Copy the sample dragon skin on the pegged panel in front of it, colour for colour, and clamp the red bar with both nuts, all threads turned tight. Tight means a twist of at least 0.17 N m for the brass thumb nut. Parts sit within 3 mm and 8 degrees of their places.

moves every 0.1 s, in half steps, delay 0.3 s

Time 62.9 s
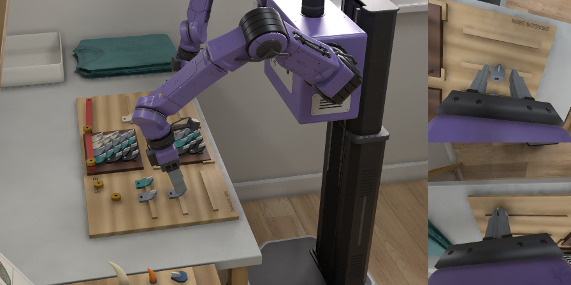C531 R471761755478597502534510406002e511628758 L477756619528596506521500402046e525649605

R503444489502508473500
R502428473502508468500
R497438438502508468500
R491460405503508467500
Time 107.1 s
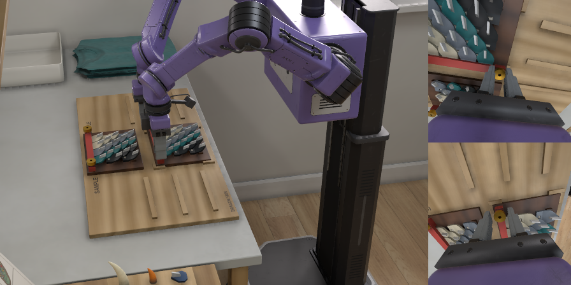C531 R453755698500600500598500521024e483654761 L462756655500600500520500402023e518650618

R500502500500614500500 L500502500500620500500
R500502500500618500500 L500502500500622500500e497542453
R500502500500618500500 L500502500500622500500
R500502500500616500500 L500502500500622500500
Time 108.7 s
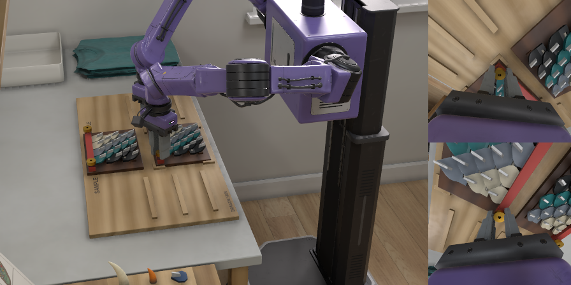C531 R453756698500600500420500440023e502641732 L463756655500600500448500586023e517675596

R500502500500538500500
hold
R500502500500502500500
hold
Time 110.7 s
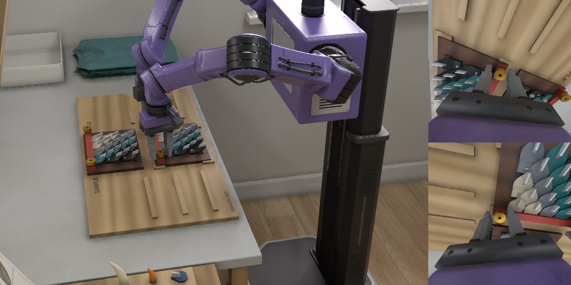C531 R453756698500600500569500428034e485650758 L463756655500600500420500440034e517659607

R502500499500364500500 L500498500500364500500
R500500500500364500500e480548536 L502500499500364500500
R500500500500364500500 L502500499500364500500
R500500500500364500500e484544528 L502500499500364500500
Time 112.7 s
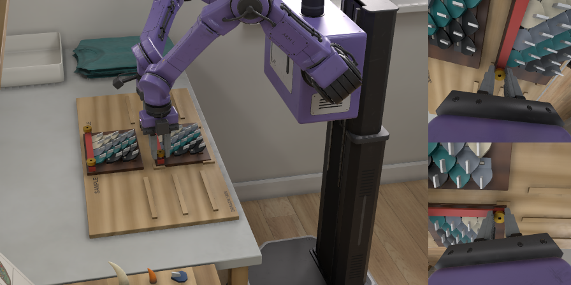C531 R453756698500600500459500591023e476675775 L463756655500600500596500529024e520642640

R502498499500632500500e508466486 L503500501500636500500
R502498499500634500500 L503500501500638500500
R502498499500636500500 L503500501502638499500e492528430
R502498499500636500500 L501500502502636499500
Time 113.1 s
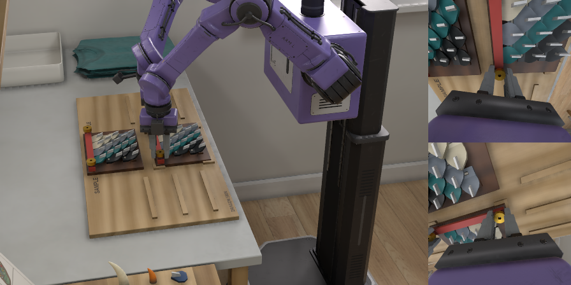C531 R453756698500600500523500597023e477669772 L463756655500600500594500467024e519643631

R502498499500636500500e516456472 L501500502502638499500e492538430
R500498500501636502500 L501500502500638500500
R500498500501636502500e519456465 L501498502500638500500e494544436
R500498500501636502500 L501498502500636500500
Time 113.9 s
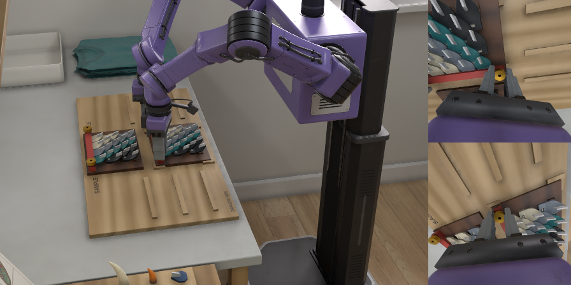C531 R453756698500600500598500478023e483654762 L463756655499600500467500405024e517655610

R500498500499636503500 L501498502500638500500
R500498500501636502500 L501498502500638500500
R500498500501636502500e534470444 L501498502502638499500e500546469
R500498500501636502500 L503498501502636499500
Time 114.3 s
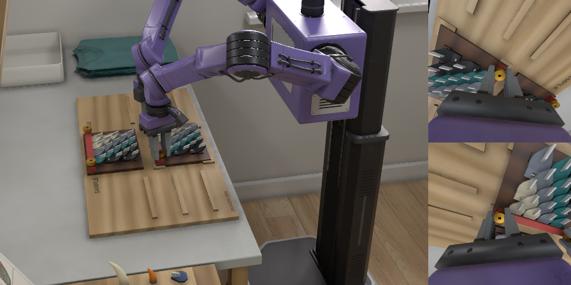C531 R453756698500600500540500408023e488647753 L463756655500600500404500471024e517664602

R500498500501636502500 L503498501500636500500e500548474
R500498500500636500500 L503498501500636500500
R500498500500634500500 L503498501500638500500
R501498502501634502500 L503498501500638500500e499540487
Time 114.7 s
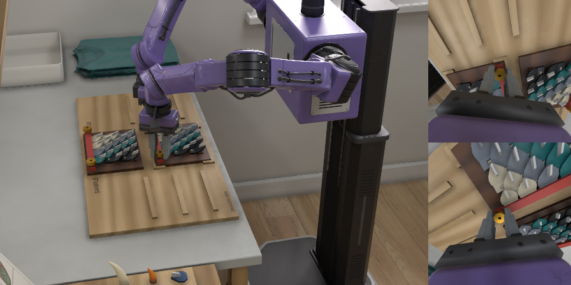C531 R453756698500600500458500409023e494643743 L463756655500600500414500551024e517671598

R499496503501628502500 L503498501500630500500
R501498502501590502500 L503500501500590500500
L503500501499546498500
hold
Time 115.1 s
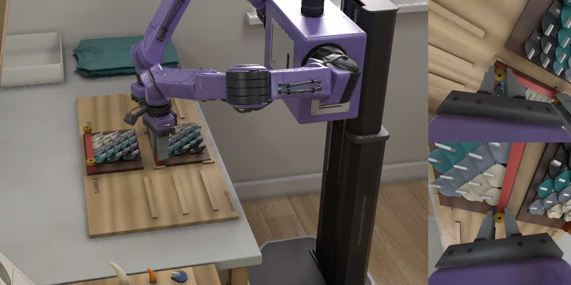C531 R453756698500600500409500459023e501641733 L462756655500600500470500595024e517678595

R501498502500502500500
hold
R500498500500492500515 L503500501500494500515
R500498500500454500510e486500523 L503500501500454500510e499492503
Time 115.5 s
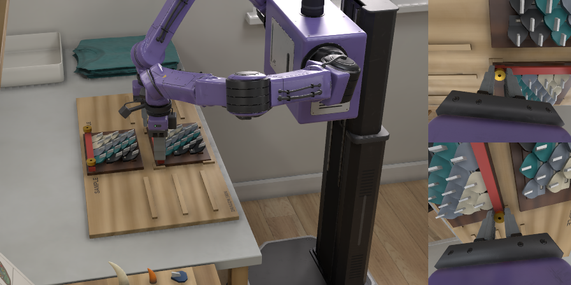C531 R453756698500600500401500488023e502641731 L462756655500600500499500600024e517679594

R500496500500408500500 L503498501500410500500
R501498502500378500500 L500498500500378500500e498468513
R499500503500366500500 L498498501500368500500
R501500502500364500500e463514558 L500500500500364500500e499464517
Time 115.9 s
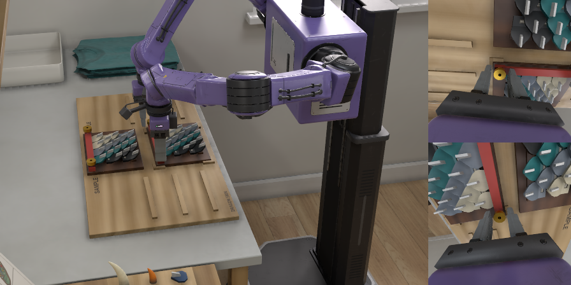C531 R453756698500600500410500456033e500641734 L463756655500600500467500594034e517678595

R502500499500364500500 L500498500500364500500
R502500499500366500500 L500498500500364500500
R500500500500366500500e465526557 L500498500500364500500e500460523
R500500500500364500500 L500500500500364500500
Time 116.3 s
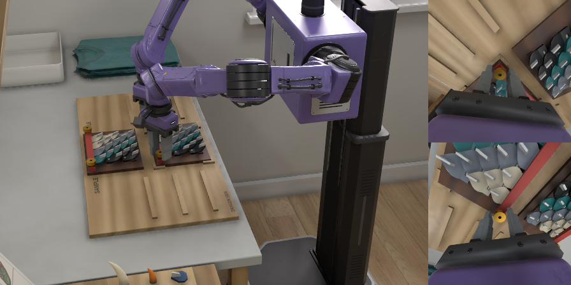C531 R453756698500600500463500407033e494643744 L463756655500600500412500548034e517671598

R497498499500364500500 L500500500502364499500
R500498500500364500500e467538553 L500500500502364499500e501456532
R500500500500366500500 L500498500500364500500
R500500500500366500500 L500498500500364500500e501458539
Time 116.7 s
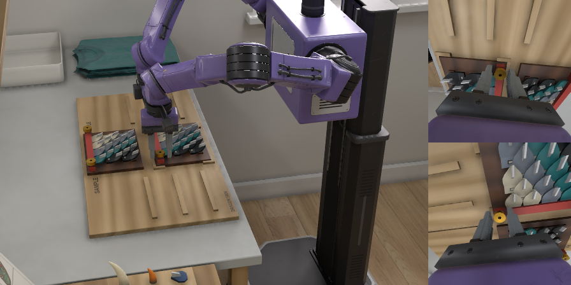C531 R453756698500600500553500415033e488647753 L463756655500600500409500458034e517663603

R500500500500366500500e473544545 L500498500500364500500
R500500500500364500500 L502500499500364500500
R502500499500364500500e479546539 L502500499500364500500
R500500500500364500500 L500498500500364500500
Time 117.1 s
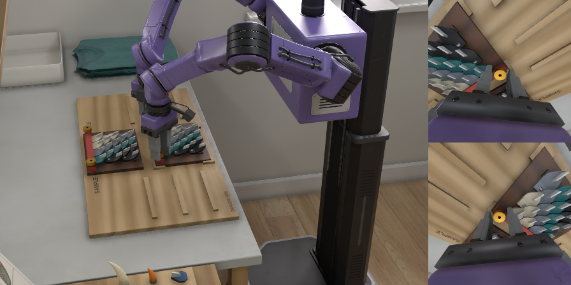C531 R453755698500600500598500482033e483655762 L463756655500600500471500404034e517655610

R500500500500366500500e483546534 L500498500500366500500e506466555
R500498500500366500500 L500498500500366500500
R500500500500364500500 L500500500500366500500
R502500499500364500500e490544525 L500498500500364500500e507474561
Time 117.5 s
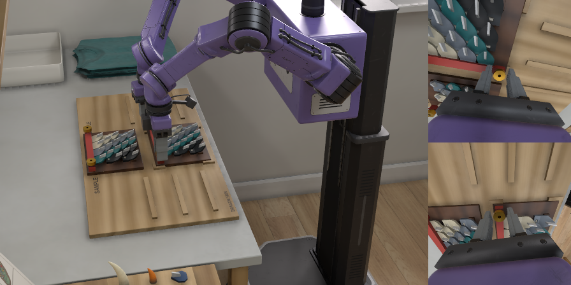C531 R453755698500600500585500552033e479663769 L463756655500600500542500409034e518648620

R500500500500364500500 L500498500500364500500
R500500500500364500500 L500500500500364500500
R500498500500372500500e494538520 L499500498500372500500
R502500499500410500500 L500500500501412502500
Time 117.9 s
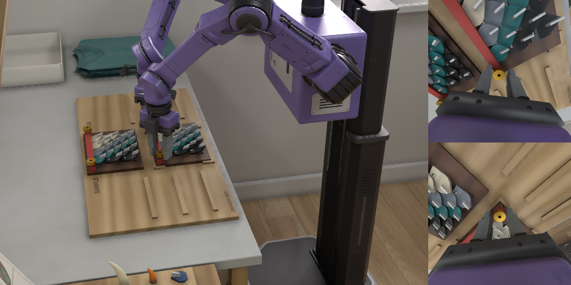C531 R453755698500600500519500598033e477670773 L463756655500600500595500470034e519643631

R502500499 L500498500501456502500
hold
R500498500500498500467 L500500500500498500466
R500500500
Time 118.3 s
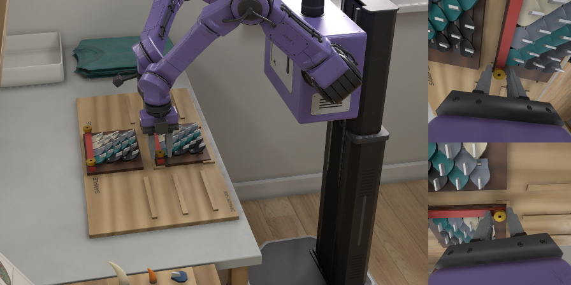C531 R453755698500600500460500592033e476675775 L463756655500600500596500529034e520641639

hold
hold
R500500500498508501500 L501500502500510500500
R500500500498548501500 L501500502500548500500
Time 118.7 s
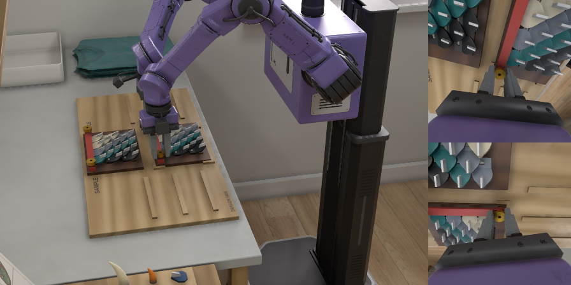C531 R453755698500600501459499591024e476675775 L463756654500600500595500530023e520641639

R500500500498592501500 L501500502500592500500e494510452
R500500500500622500500 L501500502500624500500
R500500500500632500500e508464483 L501500502500634500500
R500500500500636500500 L501500502502638499500
R500500500500636500500 L504500502502638499500e491530428
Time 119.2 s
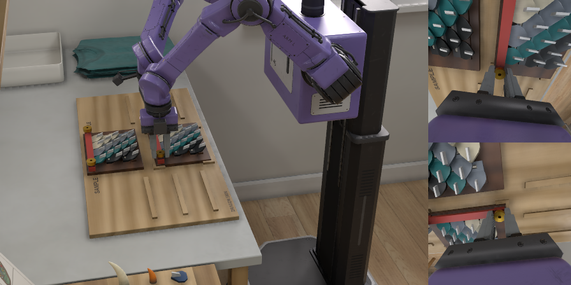C531 R453755698500600500492500600024e477671774 L463756655500600500600500497023e520643633

R500498500500636500500e511458477 L504500502502638499500
R500498500500636500500 L504500502499638498500
R500498500500636500500 L504500502499638498500e494542436
R500498500501636502500 L503500501499638498500
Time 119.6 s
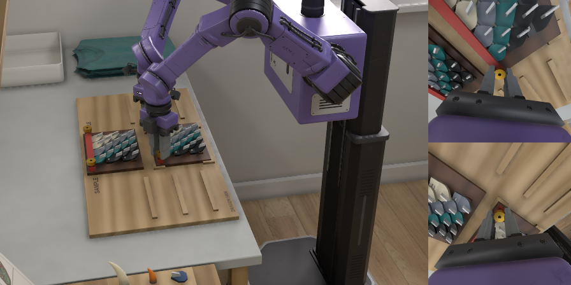C531 R453755698500600500568500573024e479664770 L462756655499600500565500424023e518647622

R500498500501636502500e520456464 L503500501502638499500
R500498500501636502500 L503500501502638499500
R500498500501636502500 L503500501501638497500e497548453
R501498502501636502500 L503500501499638498500
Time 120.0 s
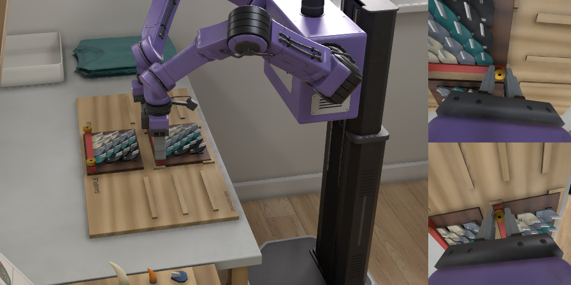C531 R453755698500600500600500499024e482656764 L462756655499600500488499401023e517654611

R501498502501636502500e530460453 L503500501500638500500e498550459
R501498502501636502500 L503500501500638500500
R500498500501636502500 L503500501500638500500e500548465
R500498500501636502500 L503500501500638500500
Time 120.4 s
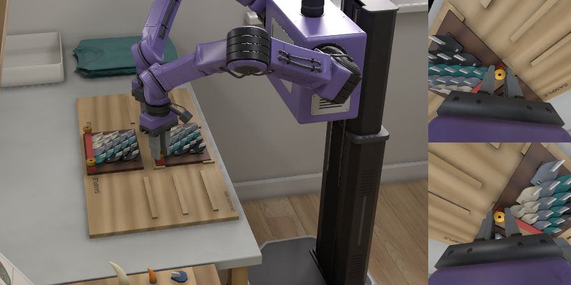C531 R453756698501600500558500418024e487649756 L463756655500600500413500451023e517662604

R500498500501634502500 L503500501500638500500e499548472
R500498500501634502500 L503500501500638500500
R500498500501636502500e537482445 L503500501500638500500
R500496500501636502500 L503500501502638499500
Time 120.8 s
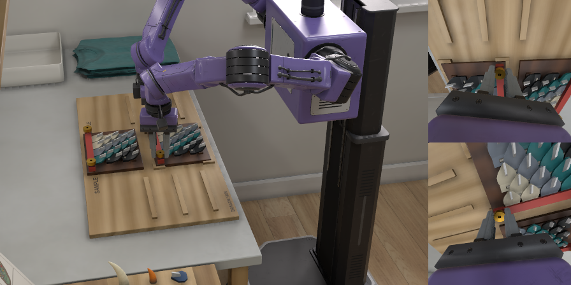C531 R453756698501600500488500401024e492644746 L463756655500600500402500522023e517669599

R500496500501636502500 L503500501500638500500e501544483
R500496500501628502500 L501500502500630500500
R500498500501588502500 L503500501500592500500
R500498500500544500500
